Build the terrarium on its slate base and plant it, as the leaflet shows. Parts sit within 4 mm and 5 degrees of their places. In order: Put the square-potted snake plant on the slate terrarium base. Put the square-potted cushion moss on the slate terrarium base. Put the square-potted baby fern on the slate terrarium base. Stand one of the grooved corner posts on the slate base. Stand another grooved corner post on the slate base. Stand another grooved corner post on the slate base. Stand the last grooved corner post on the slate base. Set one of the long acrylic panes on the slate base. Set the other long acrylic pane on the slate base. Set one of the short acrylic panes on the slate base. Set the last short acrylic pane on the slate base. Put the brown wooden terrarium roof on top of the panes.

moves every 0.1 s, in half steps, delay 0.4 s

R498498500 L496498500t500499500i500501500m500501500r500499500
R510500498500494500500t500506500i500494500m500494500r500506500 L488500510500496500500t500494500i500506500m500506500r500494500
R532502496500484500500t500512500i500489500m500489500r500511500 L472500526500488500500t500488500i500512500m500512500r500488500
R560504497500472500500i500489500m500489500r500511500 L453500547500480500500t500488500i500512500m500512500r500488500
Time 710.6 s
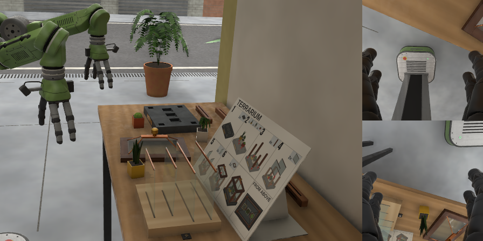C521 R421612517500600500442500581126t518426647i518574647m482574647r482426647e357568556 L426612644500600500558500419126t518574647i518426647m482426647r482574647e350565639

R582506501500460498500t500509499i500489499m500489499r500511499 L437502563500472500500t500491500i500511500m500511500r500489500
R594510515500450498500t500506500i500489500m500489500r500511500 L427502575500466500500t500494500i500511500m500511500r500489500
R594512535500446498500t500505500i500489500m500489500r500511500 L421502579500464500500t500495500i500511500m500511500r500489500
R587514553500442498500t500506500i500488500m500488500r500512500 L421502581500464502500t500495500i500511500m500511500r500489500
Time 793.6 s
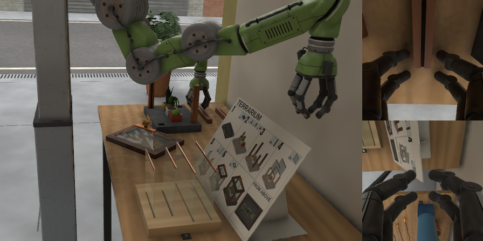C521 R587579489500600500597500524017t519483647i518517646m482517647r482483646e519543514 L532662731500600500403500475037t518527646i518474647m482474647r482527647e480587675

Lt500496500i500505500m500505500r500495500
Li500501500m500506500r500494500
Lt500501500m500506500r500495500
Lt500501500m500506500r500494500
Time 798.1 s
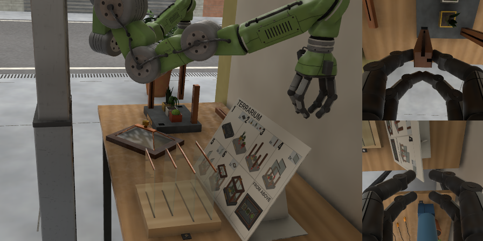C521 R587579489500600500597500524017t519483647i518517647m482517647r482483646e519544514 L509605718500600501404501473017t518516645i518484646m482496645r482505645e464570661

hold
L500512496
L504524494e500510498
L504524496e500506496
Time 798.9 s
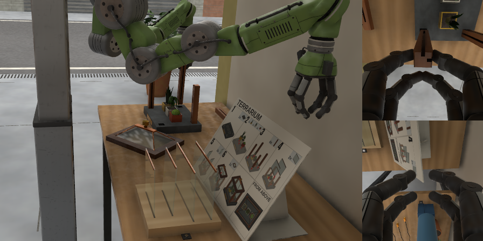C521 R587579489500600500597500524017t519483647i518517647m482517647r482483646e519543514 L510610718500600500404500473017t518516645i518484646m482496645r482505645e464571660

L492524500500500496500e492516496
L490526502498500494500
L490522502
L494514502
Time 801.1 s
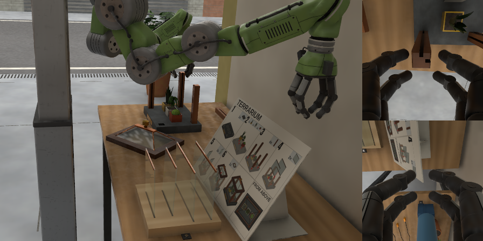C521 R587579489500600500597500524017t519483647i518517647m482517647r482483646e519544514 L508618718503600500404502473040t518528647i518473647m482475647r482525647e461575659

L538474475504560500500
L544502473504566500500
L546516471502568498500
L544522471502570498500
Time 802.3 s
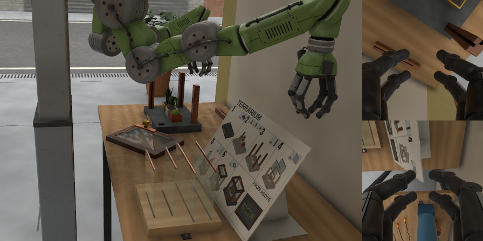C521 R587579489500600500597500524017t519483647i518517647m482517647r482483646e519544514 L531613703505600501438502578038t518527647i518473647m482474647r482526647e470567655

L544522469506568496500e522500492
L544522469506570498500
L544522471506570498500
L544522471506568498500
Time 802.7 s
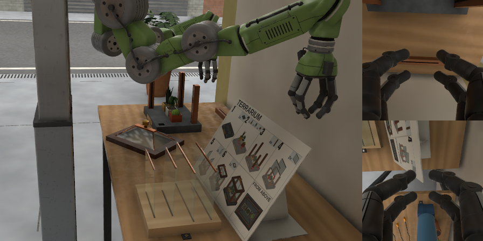C521 R587579489500600500597500524017t519483647i518517647m482517647r482483646e519544514 L541618697506600501483500599038t518527647i518473647m482474647r482526647e474567654

L544522471504568498500
L544520471506568498500
L542520471506568498500
L542524471506570498500
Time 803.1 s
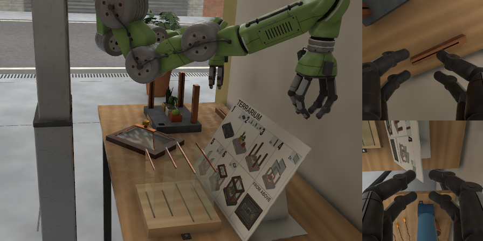C521 R587579489500600500597500524017t519483647i518517647m482517647r482483646e519544514 L551623691507600502533496594038t518527647i518473647m482474647r482526647e479567652

L542528471506570498500e532508494
L542540473508566498500
L538558475506560498500
L528564482504544498500
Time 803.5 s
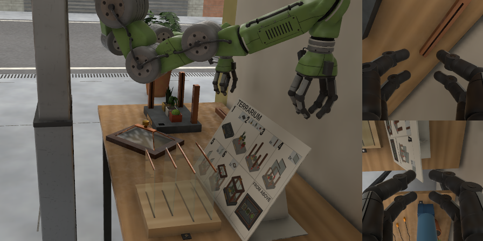C521 R587579489500600500597500524017t519483647i518517647m482517647r482483646e519544514 L561628685508600502574493567038t518527647i518473647m482474647r482526647e485566651

L512562490502524498500
L500542498
L496518500
hold
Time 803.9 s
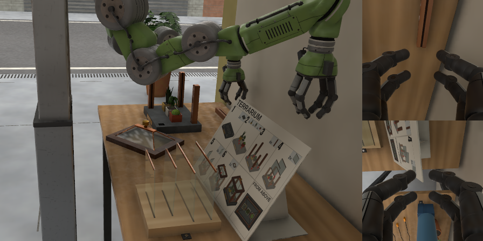C521 R587579489500600500597500524017t519483647i518517647m482517647r482483646e519544514 L569639679508600502595491530037t518527647i518473647m482474647r482526647e492569650

hold
hold
L498500502
L498502502m500501500r500499500
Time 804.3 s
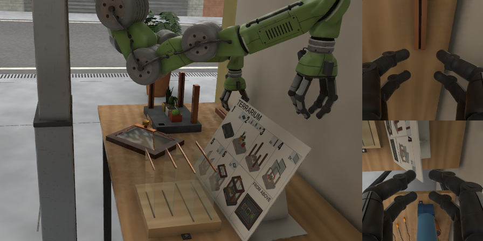C521 R587579489500600500597500524017t519483647i518517647m482517647r482483646e519544514 L570645679509600503596490527037t518527647i518473647m482474647r482526647e492571650

L496516504t500495499i500507498m500507498r500493498
L496532504t500498500i500502500m500501500r500499500
L496546504500502500500t500494499i500509498m500509498r500492498
L496554502t500501501i500498501m500498501r500502501
L496552502r500502501
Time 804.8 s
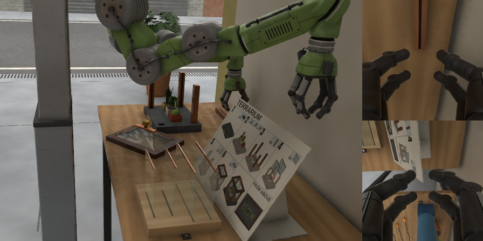C521 R587579489500600500597500524017t519483647i518517647m482517647r482483646e519544514 L570645679510600503596490527037t518527647i518474647m482474647r482526647e492572650

L498542502m500495501
L498530500t500501500
L496522500
Re504498500 L496512500e502512500
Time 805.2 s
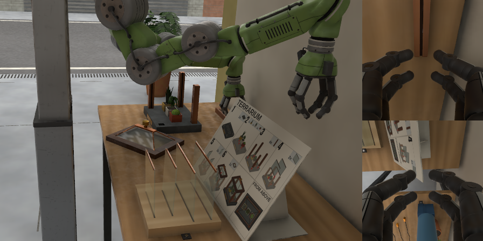C521 R587579489500600500597500524017t519483647i518517647m482517647r482483646e519544514 L570655679509600502596491526029t518523646i518479646m482479646r482522646e494575651

hold
hold
hold
hold
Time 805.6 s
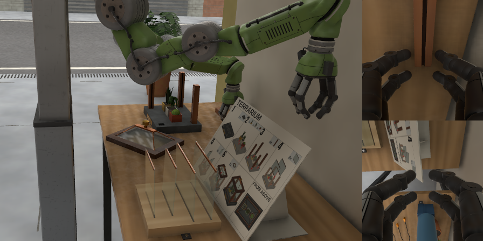C521 R587579489500600500597500524017t519483647i518517647m482517647r482483646e519544514 L570662680509600503596490526033t518525647i518475647m482475647r482524647e494577651

hold
L498498502
hold
L496500502
L496500502
hold
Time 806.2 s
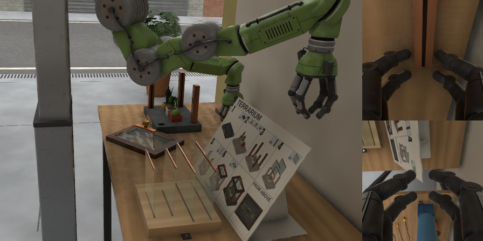C521 R587579489500600500597500524017t519483647i518517647m482517647r482483646e519543514 L570662680509600503596490526033t518525647i518475647m482475647r482524647e494578651

hold
Lt500495500i500505500m500505500r500495500
hold
Lt500495500i500505500m500505500r500494500
Lt500495500i500505500m500505500r500494500
Lt500495500i500505500m500505500r500494500
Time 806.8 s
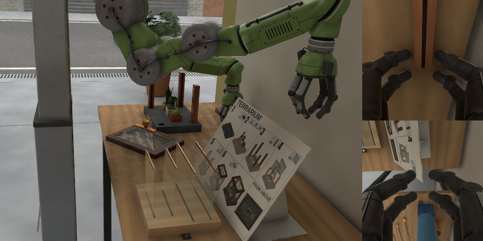C521 R587579489500600500597500524017t519483647i518517647m482517647r482483646e519543514 L570662680509600503596490526033t518525647i518475647m482475647r482524647e494578651

Lt500497500i500501500m500505500r500494500
Lt500500499m500505500r500494500
Lt500500499m500505500r500494500
Lm500505500r500494500
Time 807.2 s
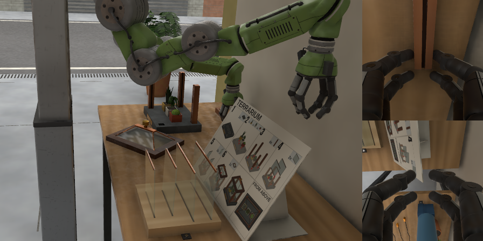C521 R587579489500600500597500524017t519483647i518517647m482517647r482483646e519543514 L570662680509600503596490526022t518519647i518481647m482481647r482518647e494578651

Lm500505500r500494500
Lm500505500r500494500
Lm500505500
Lm500505500
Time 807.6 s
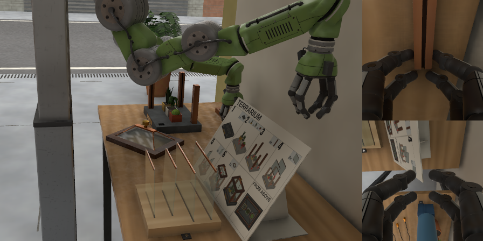C521 R587579489500600500597500524017t519483647i518517647m482517647r482483646e519543514 L570662680509600503596490526023t518519647i518480647m482487647r482511647e494578651

Lt500498499i500504498m500503498r500496498
Lt500494498i500509497m500508496r500491495
Li500510497r500490495
L498486500t500494498i500509498
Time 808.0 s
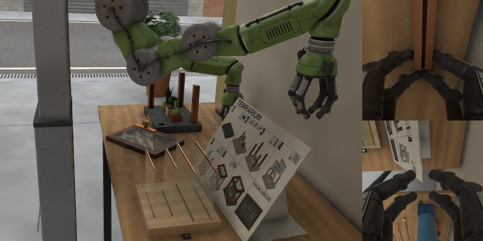C521 R587579489500600500597500524017t519483647i518517647m482517647r482483646e519543514 L570662680509600503596490526023t518519647i518480647m482492647r482506648e494578651

L496464500
L496436500500500502500
L494414500
L496398500498500506500i500508497
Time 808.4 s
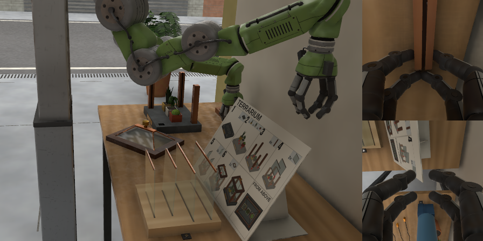C521 R587579489500600500597500524017t519483647i518517647m482517647r482483646e519543514 L570662680509600503596490526020t518518646i518482646m482492646r482504646e494578651

L494392500496500510500
L494394500496500510500e520454506
L494404500498500512500e520456506
L494418500498500510500
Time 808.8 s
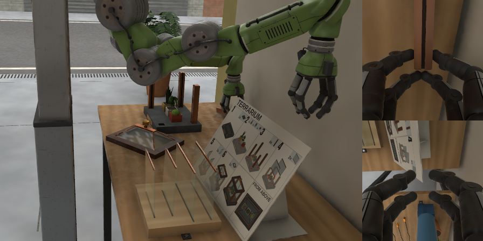C521 R587579489500600500597500524017t519483647i518517647m482517647r482483646e519543514 L569646680508600502596492526020t518518646i518482647m482492646r482504646e492573651

L496434500
L494448500
L496452500
L496452500
